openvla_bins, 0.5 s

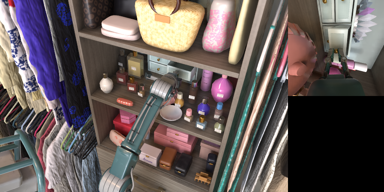R 137 -89 1150, 37 -34 86, 11 -91 -40, 10. Base. Camera 2154, -2 -75 -66

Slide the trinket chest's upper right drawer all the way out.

120 138 116 123 123 128 0 128 128 128
